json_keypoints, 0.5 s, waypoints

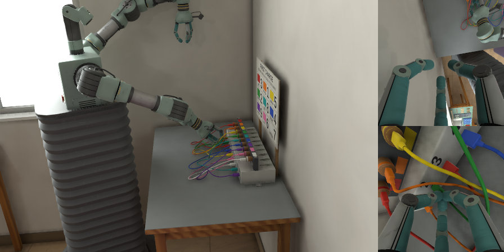R 655 -107 39, 71 -25 -65, -62 22 -76, 0, tips 0 -5 143, 6 7 145, -7 7 145. L 601 178 526, 0 0 -100, 0 -100 0, 30, tips 0 23 147, 20 -11 147, -20 -11 147. Camera -118 -1737 902, 32 86 -39, 93 -37 -7
{"right": {"points": [569.7, -76.7, 117.3, 661.5, -108.9, 46.4, 649.2, -104.5, 31.3], "thumb": [0.0, -5.4, 143.2], "index": [5.6, 7.2, 144.8], "middle": [-6.5, 6.9, 144.7]}, "left": {"points": [601.8, 177.6, 646.0, 601.4, 152.9, 526.0, 601.4, 202.5, 526.0], "thumb": [0.0, 22.8, 146.9], "index": [19.6, -11.3, 146.7], "middle": [-19.9, -11.5, 146.6]}}

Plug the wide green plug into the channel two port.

{"right": {"points": [569.9, -77.8, 117.6, 672.1, -113.9, 60.1, 641.2, -102.8, 20.9], "thumb": [0.0, -22.5, 146.6], "index": [21.3, 11.9, 146.4], "middle": [-21.0, 11.8, 146.4]}, "left": {"points": [599.9, 177.9, 647.5, 599.8, 152.6, 527.5, 599.8, 203.1, 527.5], "thumb": [0.0, 23.0, 146.5], "index": [20.2, -11.8, 146.7], "middle": [-20.1, -11.8, 146.7]}}
